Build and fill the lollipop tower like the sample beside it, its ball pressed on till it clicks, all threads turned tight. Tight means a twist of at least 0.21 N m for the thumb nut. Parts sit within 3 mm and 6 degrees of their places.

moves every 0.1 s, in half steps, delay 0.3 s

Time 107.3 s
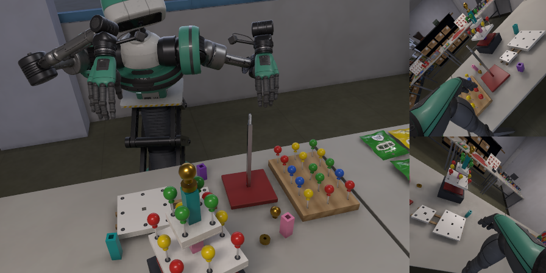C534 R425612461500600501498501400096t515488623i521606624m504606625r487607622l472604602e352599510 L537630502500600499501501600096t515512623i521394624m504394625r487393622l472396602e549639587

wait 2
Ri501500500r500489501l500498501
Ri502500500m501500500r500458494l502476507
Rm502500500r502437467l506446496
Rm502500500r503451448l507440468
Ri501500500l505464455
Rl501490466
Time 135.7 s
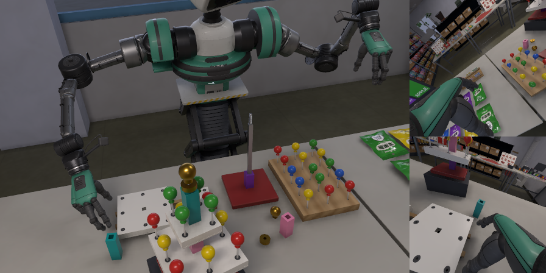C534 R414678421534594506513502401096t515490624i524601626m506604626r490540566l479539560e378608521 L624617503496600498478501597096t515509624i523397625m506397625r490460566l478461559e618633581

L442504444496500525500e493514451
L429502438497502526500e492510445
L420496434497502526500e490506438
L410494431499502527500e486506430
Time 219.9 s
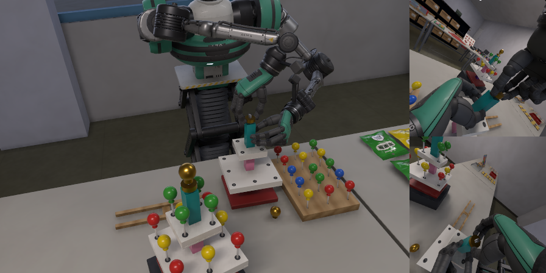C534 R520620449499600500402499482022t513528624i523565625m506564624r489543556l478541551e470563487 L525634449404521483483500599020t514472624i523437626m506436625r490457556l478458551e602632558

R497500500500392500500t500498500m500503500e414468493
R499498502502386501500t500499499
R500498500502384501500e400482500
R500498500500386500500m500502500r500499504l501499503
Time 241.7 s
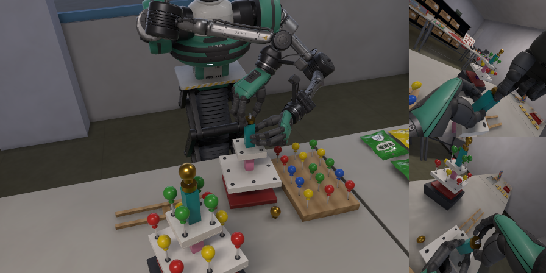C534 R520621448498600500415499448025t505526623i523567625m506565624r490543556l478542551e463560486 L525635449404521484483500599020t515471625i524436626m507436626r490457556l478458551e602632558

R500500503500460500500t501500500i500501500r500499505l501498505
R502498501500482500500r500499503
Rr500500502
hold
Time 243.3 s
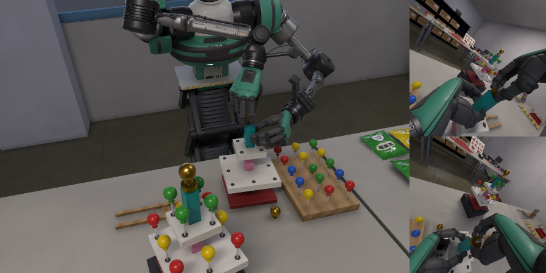C534 R520621448498600500457500410019t514529624i525561624m507565625r490540564l478539558e450556485 L525635449404521484483500599020t515472625i524436626m507436626r490457556l478458551e602632558

R493498499500558500500t515540481i495487495m500480491r500500497l500500498
R494498498500556500500t516533486i495491496m497483493r500501497l500500498
R494498501500556500500t519526491i496494497m495486494l500501498
R492498501500552500500t519518495i497497499m498490496r500501497l500501498
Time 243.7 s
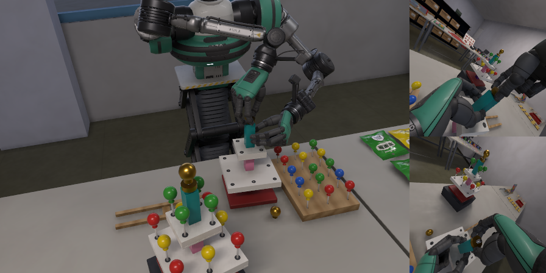C534 R521621448499600500422499438016t506530623i526558624m510566625r490540560l479540554e459558486 L525635449404521484483500599020t515472625i524437626m507436626r490457556l478458551e602632558

R492498501500544500500t515511498i497499500m499493498l500501498 Lt503480493m499510495
R494498501500532500500t512511498i498499500m500494498r500501498
Rt512516496i498496499m500491497l500501499
Rt504523493i498491497m500488495r499501500l500501500
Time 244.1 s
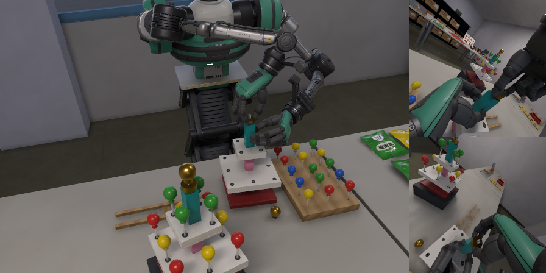C534 R521621447499600500405499468019t509529624i525560624m506566625r490541557l479541552e467563487 L525635449404521484483500599020t515472625i524437626m507436626r490457556l478458551e602632558

Rt503534486i498485494m499482492l500500501
Rt503539481i497482492m499480490
R498498503502502501500t501523492i498491496m499489495
Rt500501500i499500500m500499500l500500499e506496502
R498498503500490500500t500498500i500502500m500501500r501500499
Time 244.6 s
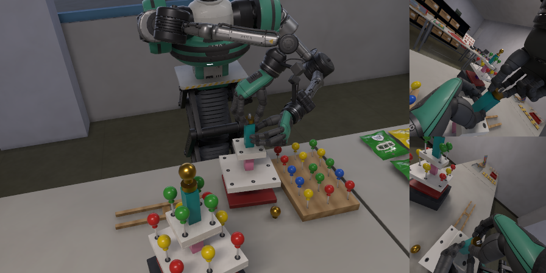C534 R520621447499600500402499481017t519530624i523560625m506564625r490542556l478542551e470564487 L525635449404521484483500599020t515472624i524437626m507436625r490457556l478458551e602632558

R500498503500464500500t500498500i500502501m501502500
R502498501500434500500t500499500i500502501m500503500e455470495
R502500501500406500500t499498500i500503500m500503500
R502500501500390500500t498495500i500507500m500505500r500499504l500500502e417466492
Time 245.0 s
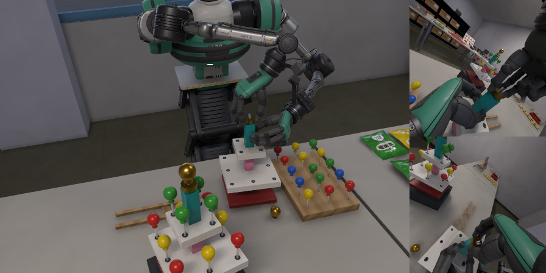C534 R520621447498600500403499475021t520527625i523562625m506565625r490542556l478542551e470563487 L525635449404521484483500599020t515472624i524437626m507437625r490457556l478458551e602632558

R502498504500386500500t495495499m500503500l501499503
R502498504500386500500t495497499r500499507l501498506e399482499
R502498504501386498500t497500500i501502500l501499503
R500498503500396497500r499500504l501498503
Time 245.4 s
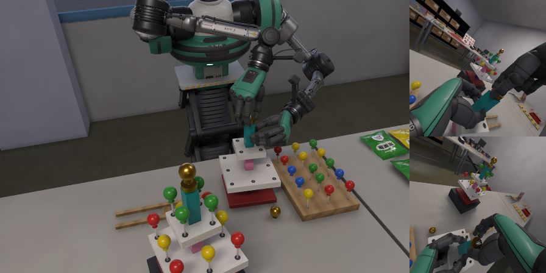C534 R520621447498600500444499417031t519523625i523568625m506570625r491541558l478541552e456557486 L525635449404521484483500599020t515472624i524437626m507437625r490457556l478458551e602632558

R500500503498420499500l501499503e425514504
R499500502498450499500r500500502
R500498500501478498500
R500498500501494498500r500499501l500500501
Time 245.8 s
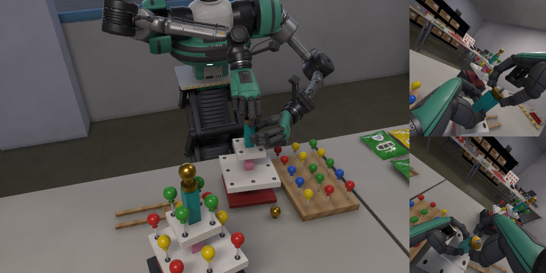C534 R520621448498600500520501402034t515522624i524571625m506571625r490541564l479539556e435556485 L525635449404521484483500599020t515473624i524437626m507437625r490457556l478458551e602632558

Rl500500501
R502500501
hold
hold
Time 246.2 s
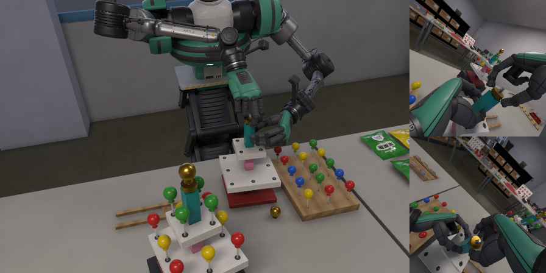C534 R520621448499600500535501406033t515522624i524571625m506571625r490541565l479539559e429558486 L525635449404521484483500599020t515473624i524437626m507437625r490457556l478458551e602632558

R502500501
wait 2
R500500500500502500500t500503500i500498500m500498500
Rt500505500i500495500m500495500
Rt500505500
R502498501500502500500t500500499i500495500m500495500
R500498500500514500500t501515496i499495498m500495498r500500499l500501499
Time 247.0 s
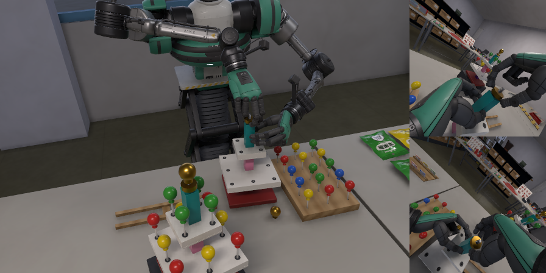C534 R521622448499600500535501406033t515522624i524571625m506571625r490540566l479539559e429558486 L525635449404521484483500599020t515473624i524437626m507437625r490457556l478458551e602632558

R501498498500530500500t504535486i497485494m499486493r500500497l500501498
R501498498500558500500t507552471i496477490m499477487l501500497e552482498
R501498496499582502500t508553466i497475488m499475485r500500497l501500497
R498498493499594502500t507551466i498474488m501472484r500500497
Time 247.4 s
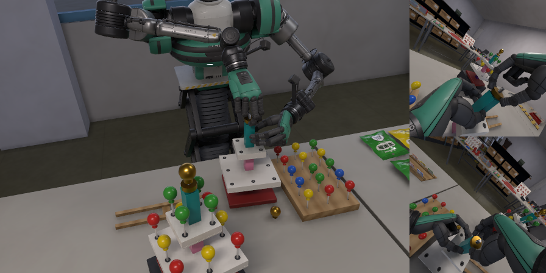C534 R520622449499600501530501405024t515526624i524564625m506565625r490540566l479539559e430558486 L525635449404521484483500599020t515473624i524437626m507437625r490457556l478458551e602632558

R492498494499600502500t510550469i500477490m503473486r500500497l500500498e587504500
R487498494500600503500t513546473i501482492m501475488r500500497l500500498e587504506
R487498497500600503500t517541479i501488495m499478490r500501497l500501498
R489498501502600501500t521535485i501496498m498481492r500501497l500501498
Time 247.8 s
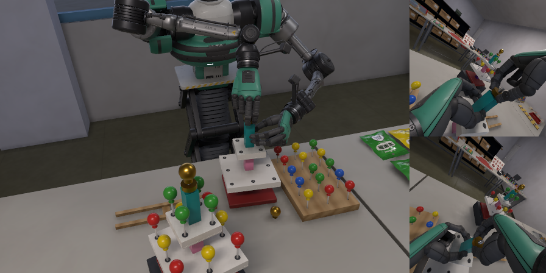C534 R522621448499600500478500402017t509530623i520559623m504566624r490540562l479539555e445556485 L525635449403520484483500599020t515472624i524437626m507436625r490457556l478458551e602632558

R489498504500596500500t522528490i500502501m498484494r500501497l500501498
R489500507502578501500t514516495i501508503m496487495l500501498
R495502509502556501500t496495502m498496499r500501498l500501498 Li498511496m499506498
R502500507502530501500t493488505i500502501m499499500
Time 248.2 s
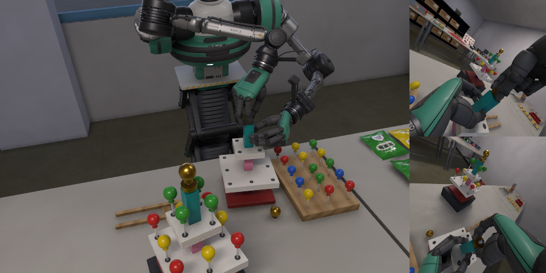C534 R521621447499600500419499442012t509533623i522552621m509568625r490540558l479540553e462559486 L525635449403520484484500599021t515473624i524438626m507437625r490457556l478458551e602632558

Rt492487504i500502500r499502500l500501500
Rt493489503i500503500m500499500r499501501l500500501
Rt494492502m500499500r500500503l501499502
R503502510501500498500t494496501r500499502l500499501
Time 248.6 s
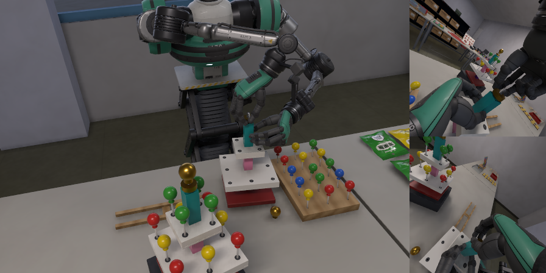C534 R519620446498600499402498481004t523543620i523560624m506564624r490541555l478541550e470564487 L525634449404521484484500599021t515475624i523439626m507438624r490457556l478458551e602632558

Rt494496501i500502501m500499500r500500502l500500501
R503502510t494492501i500505501m500502500r500498503l501498503
R501500511502484501500t494489502i500507501m500505500r500499506l500499504
R501500508502460501500t494491501l500499503e474480497
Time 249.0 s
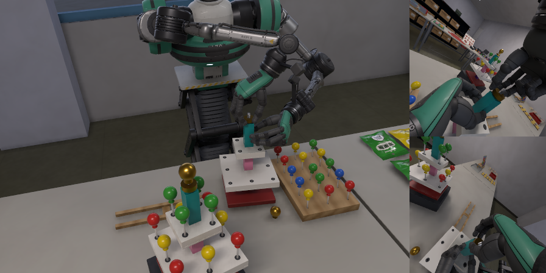C534 R520620447498600499402498482015t521534623i523563624m506566625r490542558l478541552e470564487 L525635449404521484483500599021t515474624i523439626m506438624r490457556l478458551e602632558

R500498503500436500500t497495500m500503500r500500504l500500502
R502500501500420500500t499498500m500501500l501500502e445466495
R502498501500412500500r500500502
R500498503500410500500l500500502
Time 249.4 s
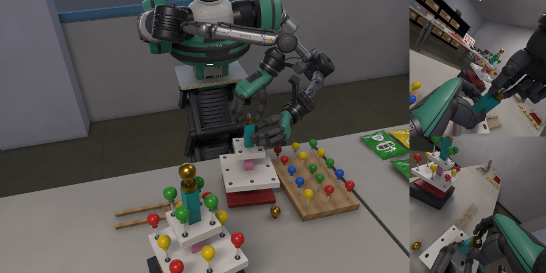C534 R520621448498600500405498468031t516524625i523570625m506570625r490540563l478540556e468562487 L525635449404521483483500599021t515474624i523438626m506437625r490457556l478458551e602632558

R500498503501424498500l500500502
R500498500501446498500e452488500
R500500500500470500500
hold
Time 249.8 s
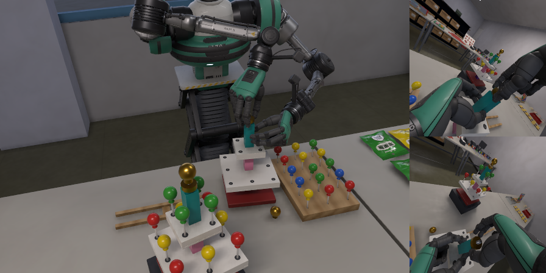C534 R520621448498600500443499418034t515522624i523571626m506571625r490540566l479540558e454556485 L525635449404521483483500599021t515473624i523438626m506437625r490457556l478458551e602632558

hold
hold
hold
hold
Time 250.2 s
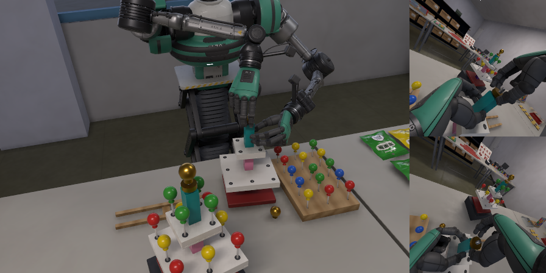C534 R520621448498600500467500406034t515522625i523571626m506571625r490540566l478540559e447555485 L525635449404521483483500599021t515473624i523438626m506437625r490457556l478458551e602632558

hold
R499498502
Lt501478493m499508497
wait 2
Rt500505500i500495500m500495500
R500498500500502500500t500506500
Ri500494500m500495500
R500500500500502500500t500502500i500497500
R498500499500508500500t502516496i499493498m500494498r500500499l501500499
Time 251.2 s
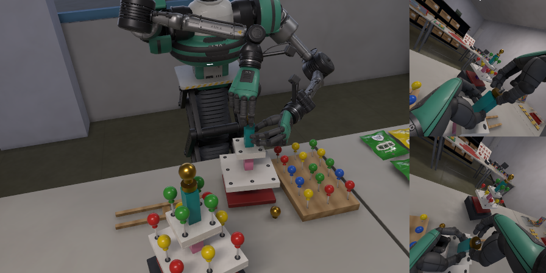C534 R520621448498600500466500406029t515524625i524568626m506568626r490540566l478540559e447555485 L525635449404521483483500599021t515473624i523438626m506437625r490457556l478458551e602632558

R498500499500520500500t505538484i498484493m499484492r500500497l501500498
R500500500500536500500t509554467i496475488m499475486l501500497
R498498499500548500500t510555464i496474487m499474485r500500497
R497496495499554502500t512554464i492476489m500472484r500500497l500500498
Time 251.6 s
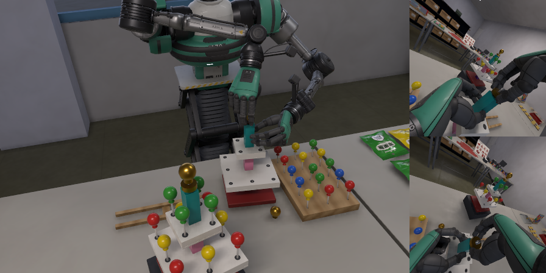C534 R520621448499600500461500408022t514526625i523563625m506565625r490540565l479540559e448555485 L525635449404521483483500599021t515473624i523438626m506437625r490457556l478458551e602632558

R495496493499558502500t513550469i491482491m502473485r500500497l500500498
R492496497500558500500t516545475i494484493m501476488r500500497l500500498e546508506
R493498499500558500500t518539481i495488495m501479490r500501497l500501498
R492496501500558500500t521532487i497493497m501481493l500501498
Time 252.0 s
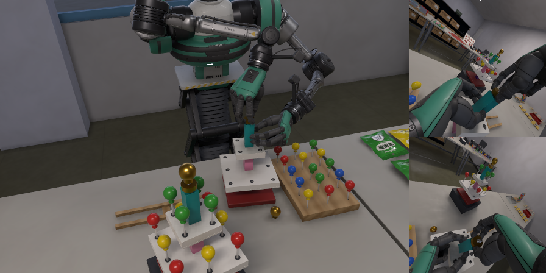C534 R521621448498600500436499423015t507531623i527557623m504565624r490540562l479540556e456557485 L525635449404521483483500599021t515473624i523438626m506437625r490457556l478458551e602632558

R492496501500556500500t524525492i497498499m499484495r500501497l500501498
R492498504502548501500t516516496i498503501m498487496l500501498
R494498508502536501500t501502500i500509503m499491497r500501497l500501498
R501500508500520500500t492492503i500505502m499496499
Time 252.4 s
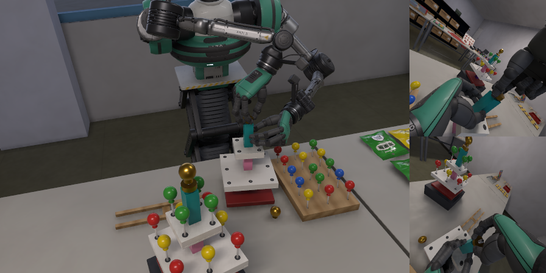C534 R521621447499600500408499460014t512532623i524553622m508568626r490541558l478541553e465560487 L525635449403521484484500599021t515473624i523438626m506437625r490457556l478458551e602632558

R504500508t490491503i501503501m499497499r499502500
Rt491492502i500502500m500498499r499501502l501500501
Rl501499502
Rt492494501m500497499 Lt501481495i499511496m500506497
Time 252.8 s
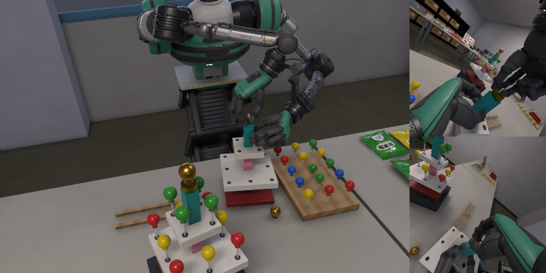C534 R519620447498600499402498482006t524541622i523560625m506564625r490542555l478542551e470563487 L525635449403521484484500599021t514474624i523439626m506437625r490457556l478458551e602632558

Rt492492502i500503501m500500499r500500502l501499502 Lt500492499i500504499m500503499
R504500508501498498500t491485503i501509501m500506500r500500503l501499504 L503500500499496502500t500501500i500499500m500499500
Rt491479503i501514501m500511500r500499504l500499503 L503500500499498502500
R501498508502500501500t492481501i500512500m500511500r500499503l501498503 Lt500501499i499498500m500498500
R499482504t497490500r500500502l501498503e502484507 L515496504t500501500i500498500m500498500
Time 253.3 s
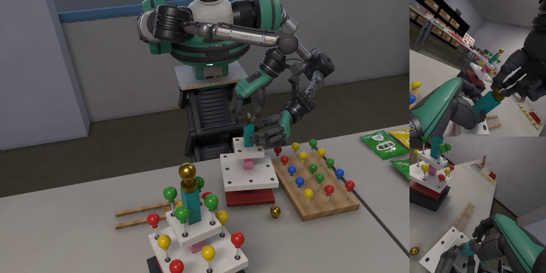C534 R519620447498600499402498482009t524539622i523562625m507564625r490542558l479541553e470564487 L525635449403521484484500599021t514475625i524439626m506438625r490457556l478458551e602632558

R498462499500500500500t499496500r500500502l500499502e506466512 L533492506t500504500i500495500m500495500
R490450497498494499500r500500502 L554488510502500494500t500508500i500488499m500490500r500500503l500501501
R477450497498486499500t500501500r500500502l500501501e469458504 L564486513503500487500t500512500i500484499m500486500r500501504l501502505
R455464492498478499500t500501500e446448503 L555488511503500480500i500487500m500488500r500502507l500502504
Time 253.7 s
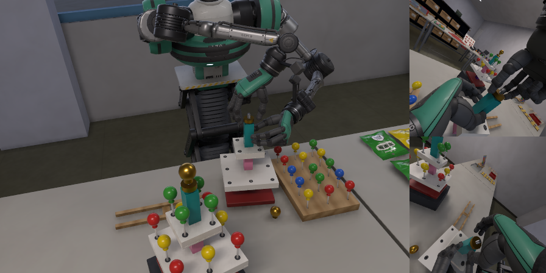C534 R520620448498600500402498482042t515518624i524576626m507576625r490541562l479539557e470562488 L526635449403520483483501599026t514476624i523436626m506435625r490457556l478458551e603632559

R437486489497470500500r500499501l500501501e423454500 L541492510504500473500t501505500r500501504l501501505
R430498485497466500500r500499501 L535494507505500468500m500497500r500500503l501501504
R428500484497464498500 L533494506505500468500r500500502l501501504
R430500485497464498500 L533494506506500467500r500500502l500500502
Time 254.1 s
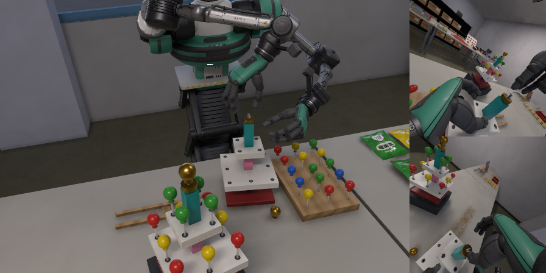C534 R515609447499600499404499472045t515517624i523577625m507577625r490542565l479539559e463552489 L539632451406529483482500598052t514488624i523420625m506421625r490458561l478460555e609626563

R430498488497464498500 L534494509506500467500l500500501
R430498488497466498500e405490517 L534496509506498469500r500501501
R430500488498466499500 L531496506505498471500
R433498488497466498500 L525496504503500477500r500501501
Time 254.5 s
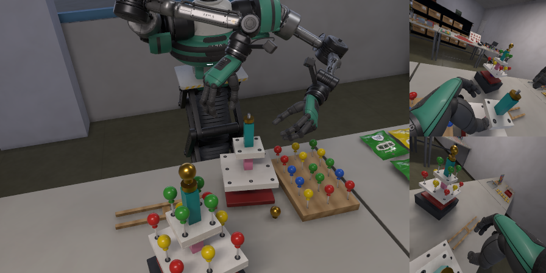C534 R501610444501600497413499451045t515517625i523577625m507577625r490541566l478539559e443547489 L546632453414548484482501598056t515489624i523418626m506418625r490459564l479461559e615617563

R436500487497468498500 L518498504504500482500
R447500489498474499500 L509498502
R461498492498480499500 L503498500500500497500
R480498497
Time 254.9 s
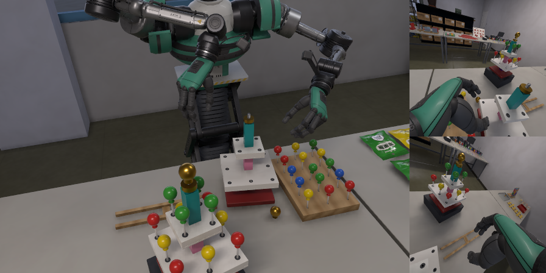C534 R484610441504600496432500427045t515517625i523577625m507577625r490541566l478539559e422547493 L554632455428568486481501598056t515489624i523418626m506418625r490460566l478461559e618611563

R494500498
R500500500500500500500
hold
L499500502
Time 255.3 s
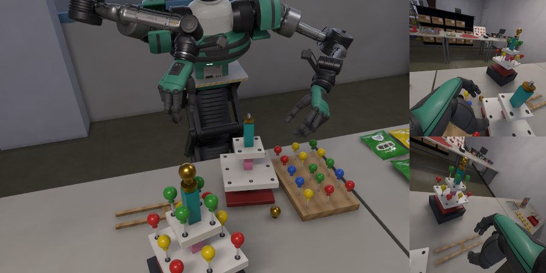C534 R476610439506600496443500418045t515517625i523577625m507577625r490541566l478539559e410550497 L555632455431572486481501598056t515489624i523418626m506418625r490460566l478461559e618610563

B499504494
B498513481
B496524466
B495533453
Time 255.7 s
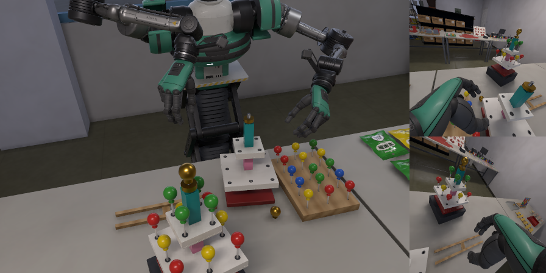C534 R476610439506600496444500417045t515517625i523577625m507577625r490541566l478539559e410550497 L555632455431571486481501598056t515489624i523418626m506418625r490460566l478461559e618610563

B494540443
B494545436
B494547433
B494546434
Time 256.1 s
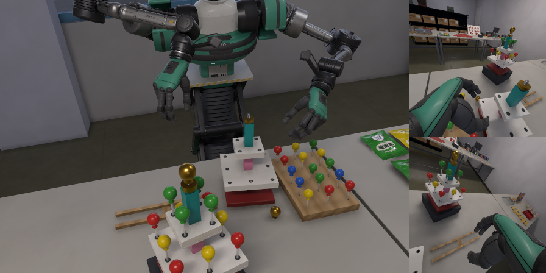C534 R471610445506600496436501423045t515517625i523577625m507577625r490541566l478539559e411550509 L552632453431572493491501600056t515489624i523418626m506418625r490460566l478461559e625610555

B495542439
B495535448
B496527460
B497517474
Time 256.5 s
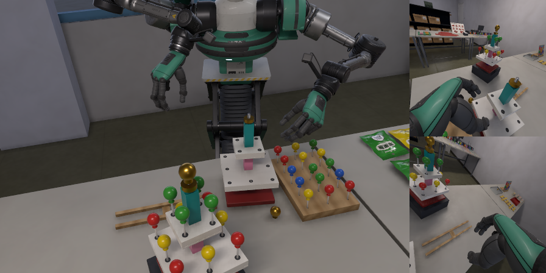C534 R467610457505600494424500435045t515517625i523577625m507577625r490541566l478539559e420550533 L548632451430571505508501600056t515489624i523418626m506418625r490460566l478461559e639610536

B499507489
hold
hold
hold
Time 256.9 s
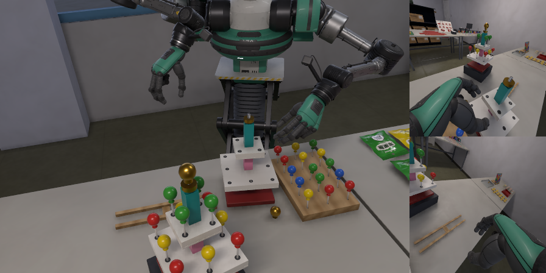C534 R465610468504600494415500448045t515517625i523577625m507577625r490541566l478539559e427550547 L544632449432571516523501597056t515489624i523418626m506418625r490460566l478461559e645610522

hold
hold
L501508493498506496500
L495516483496512489500
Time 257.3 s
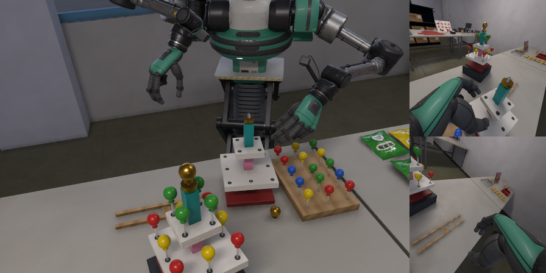C534 R463610468504600494415501448045t515517625i523577625m507577625r490541566l478539559e427550547 L542632449432572516523501597056t515489624i523418626m506418625r490460566l478461559e644610522

L493524477495518483500
L492530471493522479500
L493532467492524478500
L495534468489524478500
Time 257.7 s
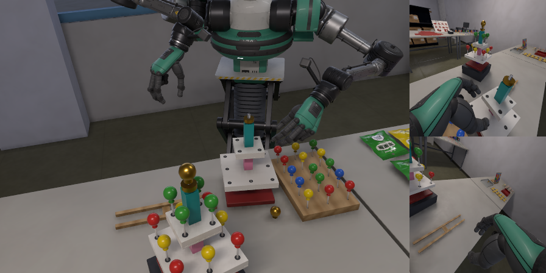C534 R464610468504600494415500448045t515517625i523577625m507577625r490541566l478539559e427550547 L543634448435574518528501596056t515489624i523418626m506418625r490460566l478461559e643611520

L494534469489524478500
L492534471488526480500
L492534468485526480500
L494536469485524480500
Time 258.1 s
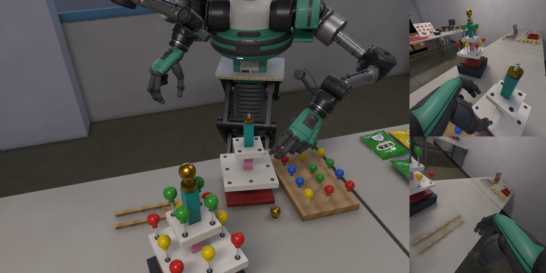C534 R464610468504600494415500448045t515517625i523577625m507577625r490541566l478539559e427550547 L542641441451584523544501590056t515489624i523418626m506418625r490460566l478461559e634614513

L494534469485524480500
L494536469484524482500
L494534469482524483500
L492534471481526482500
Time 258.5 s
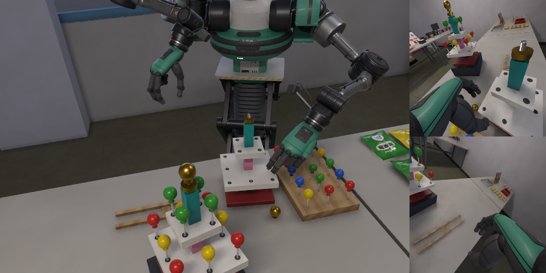C534 R464610468504600494415500448045t515517625i523577625m507577625r490541566l478539559e427550547 L541650434469593522561501579056t515489624i523418626m506418625r490460566l478461559e625615506

L494536472480526484500
L495538471480524487500
L495542471480522487500
L496546476482522488500
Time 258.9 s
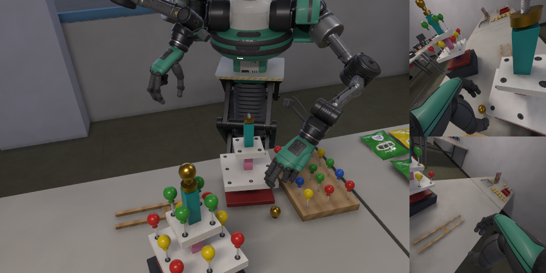C534 R464610468504600494415500448045t515517625i523577625m507577625r490541566l478539559e427550547 L540658427486598515575501566056t515489624i523418626m506418625r490460566l478461559e617615502

L497544485488514493500
L499540494
L500526500
hold
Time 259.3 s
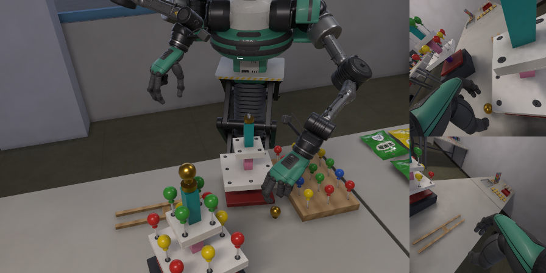C534 R464610468504600494415500448045t515517625i523577625m507577625r490541566l478539559e427550547 L539666421497600503585501553056t515489624i523418626m506418625r490460566l478461559e609616499

hold
hold
hold
L500498500500502500500
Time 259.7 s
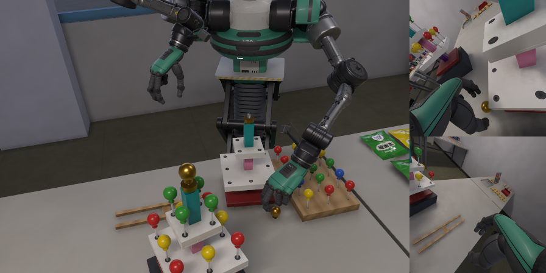C534 R464610468504600494415500448045t515517625i523577625m507577625r490541566l478539559e427550547 L539673420499600500587501550056t515489624i523418626m506418625r490460566l478461559e607617500

hold
hold
L500498500
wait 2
L497512500t500497500i500502500m500503500
L496526502498498499500t500495500i500504500m500505500
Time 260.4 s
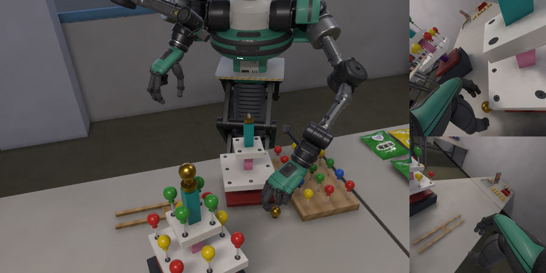C534 R464610468504600494415500448045t515517625i523577625m507577625r490541566l478539559e427550547 L539673420499600500587501549056t515489624i523418626m506418625r490460566l478461559e607617500

L496530502t500495500i500505500
L497526500t500495500i500505500m500505500
L497522500t500496500i500506500m500505500
L499516502t500496500i500506500m500505500
